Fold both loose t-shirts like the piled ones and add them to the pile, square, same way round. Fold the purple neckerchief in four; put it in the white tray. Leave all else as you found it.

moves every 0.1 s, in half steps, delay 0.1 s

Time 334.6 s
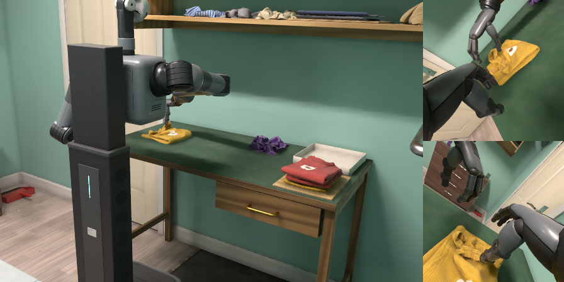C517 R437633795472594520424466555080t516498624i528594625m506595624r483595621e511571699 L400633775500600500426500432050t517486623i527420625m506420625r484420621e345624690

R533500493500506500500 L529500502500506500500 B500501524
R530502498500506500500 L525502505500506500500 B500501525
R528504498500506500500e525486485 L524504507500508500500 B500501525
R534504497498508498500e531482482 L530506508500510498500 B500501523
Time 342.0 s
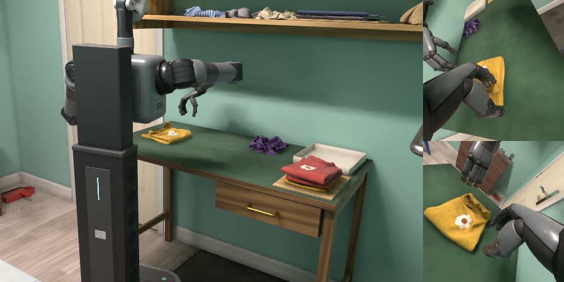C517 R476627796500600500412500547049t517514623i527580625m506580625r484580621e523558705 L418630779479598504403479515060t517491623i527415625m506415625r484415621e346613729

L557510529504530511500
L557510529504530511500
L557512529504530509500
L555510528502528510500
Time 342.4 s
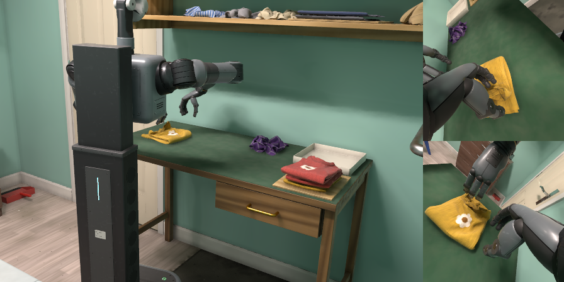C517 R476627796500600500412500548049t517514623i527580625m506580625r484580621e523558705 L430632785472595512411470535060t517491623i527415625m506415625r484415621e357606740

L532506516501516506500
L509502506502506502500
hold
hold
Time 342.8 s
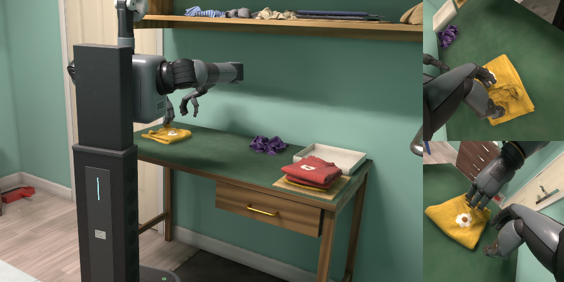C517 R477627796500600500412500548049t517514623i527580625m506580625r484580621e523558705 L438633789469594516419465546060t517491623i527415625m506415625r484415621e366602745

hold
L500502500
L500504500
L500504500
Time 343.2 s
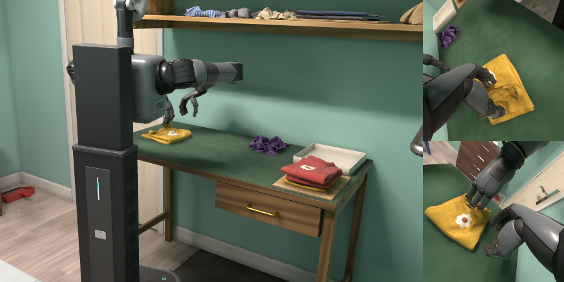C517 R476627796500600500412500548049t517514623i527580625m506580625r484580621e523558705 L438633789470594517418465546060t517491623i527415625m506415625r484415621e365602745

hold
hold
L496518503
L497534505
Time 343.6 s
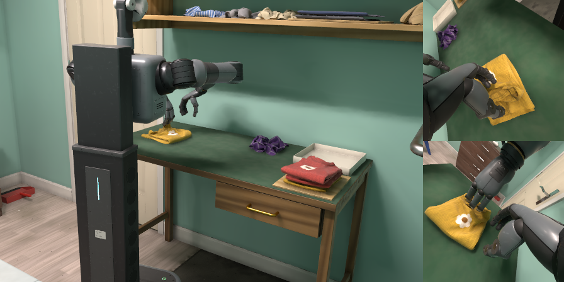C517 R476627796500600500412500548049t517514623i527580625m506580625r484580621e523558705 L438634789470594517418465546060t517491623i527415625m506415625r484415621e365602745

L495542505
L495540505
L495534503
L493526504
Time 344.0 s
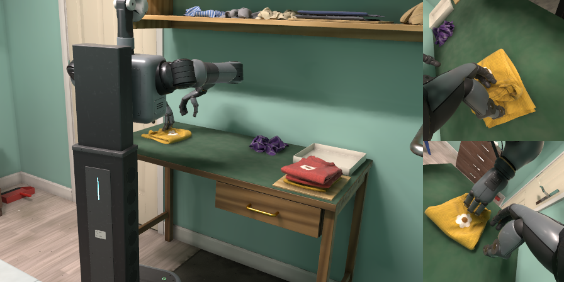C517 R476627796500600500412500548049t517514623i527580625m506580625r484580621e523558705 L437642790470594517418465546060t517491623i527415625m506415625r484415621e365604743

L493522504
L493520505
L487514509
L480506512
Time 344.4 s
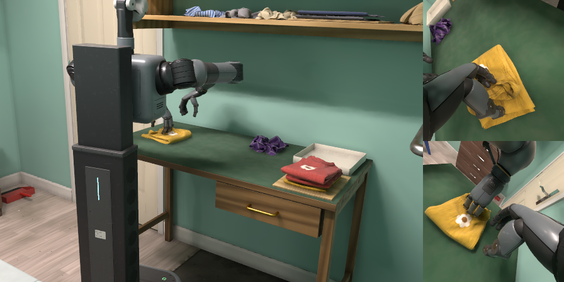C517 R476627796500600500412500548049t517514623i527580625m506580625r484580621e523558705 L436646791470594517418465546060t517491623i527415625m506415625r484415621e365605743

L476502515
L475502515
L475504515
L476504515
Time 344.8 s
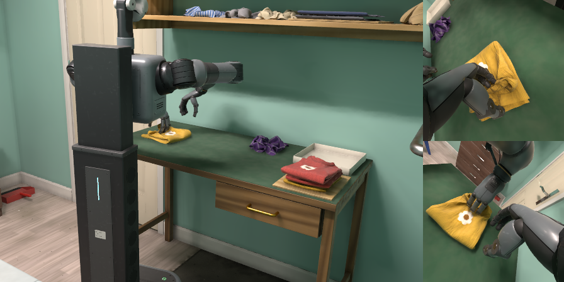C517 R476627796500600500412500548049t517514623i527580625m506580625r484580621e523558705 L432647794470594517418465546060t517491623i527415625m506415625r484415621e362604743

L477504517
L477502517
L476502515
L478502515
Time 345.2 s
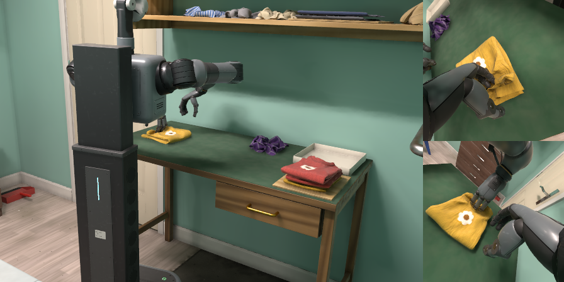C517 R476627796500600500412500548049t517514623i527580625m506580625r484580621e523558705 L427647797470594517418465546060t517491623i527415625m506415625r484415621e360603743

L476502515
L478502515
L485504509
L495502503
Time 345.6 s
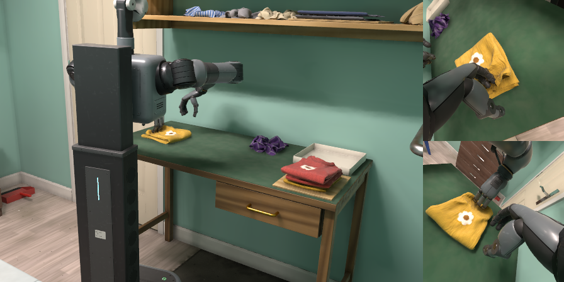C517 R476627796500600500412500548049t517514623i527580625m506580625r484580621e523558705 L423647800470594517418465546060t517491623i527415625m506415625r484415621e358602744

hold
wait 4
L496502501
hold
hold
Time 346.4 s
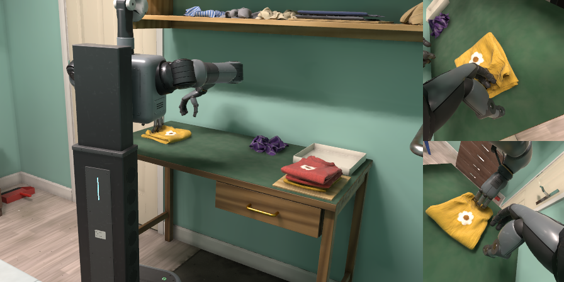C517 R476627796500600500412500548049t517514623i527580625m506580625r484580621e523558705 L422647800470594517418465546060t517491623i527415625m506415625r484415621e358602744

hold
L495500503
L489498508
L485496509
L485496509
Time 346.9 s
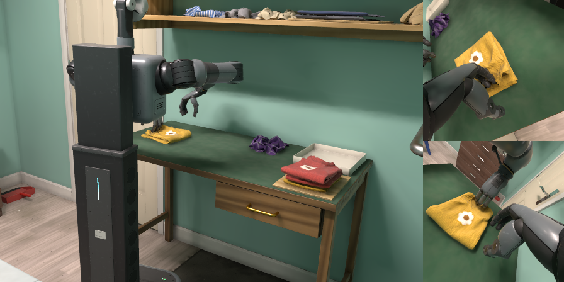C517 R476627796500600500412500548049t517514623i527580625m506580625r484580621e523558705 L421647801470594517418465546060t517491623i527415625m506415625r484415621e358602744

L487488507
L487480507
L487476505
L488476502500498498500t500496500i500503500m500503500r500503500
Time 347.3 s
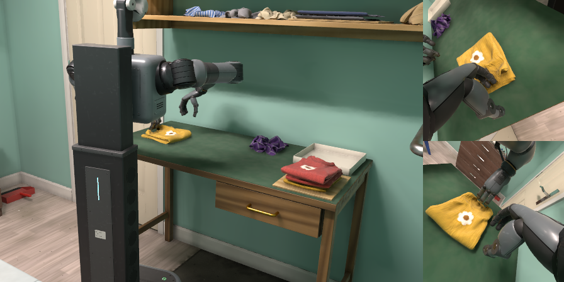C517 R476627796500600500412500548049t517514623i527580625m506580625r484580621e523558705 L419643803470594517418465546060t517491623i527415625m506415625r484415621e356601744

L490476500497490495500t500495500i500502500m500501500r501506500
L489478496496480489500t501485499i499507500m500504500
L489480494495476487500t500499500i500501500m500501500r500502500
L489480494495476487500t501490499i499507499m500505499
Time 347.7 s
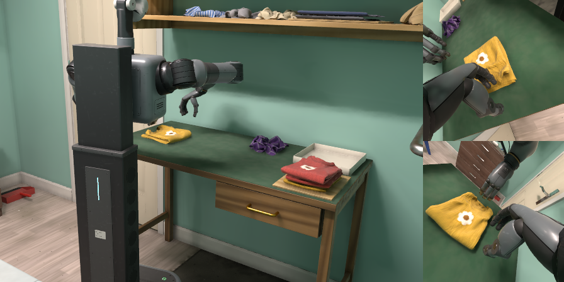C517 R476627796500600500412500548049t517514623i527580625m506580625r484580621e523558705 L417638802474596513412471538047t517482623i527420625m506418625r484420621e353601744

L490478492495476487500t500505500i500500501m500502500
L490478492495476487500i500499500
L491480494495476487500i500498500
R496502503 L489482494495476487500
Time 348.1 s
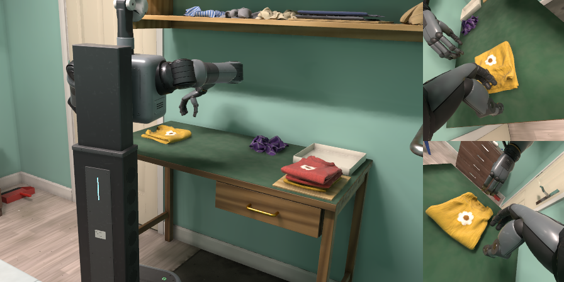C517 R476627796500600500412500548049t517514623i527580625m506580625r484580621e523558705 L415633800482598505404481523049t517485623i527420625m506420624r484420621e349604740

R489504504500498500500 L490488490498470488500
R481504508500496500500 L494496489500466492500e492526469
R475506509500496498500 L495502487501464496500
R475506509500496498500 L495504487501464496500
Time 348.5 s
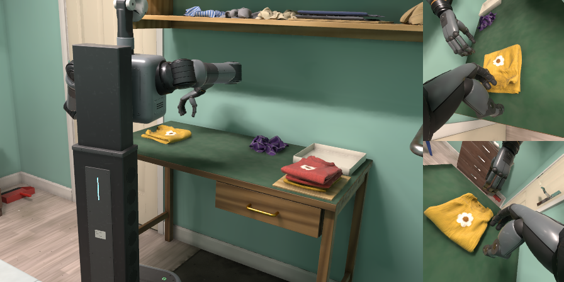C517 R474627797500600500411500546049t517514623i527580625m506580625r484580621e522558706 L414630798488599501401488500050t517486623i527420625m506420625r484420621e346608734

R475506509500496500500 L493502487501464494500
R478506511500496500500 L493502487503464493500
R477506509500494500500 L495502487503464495500
R475506509500494500500 L495502487501464496500
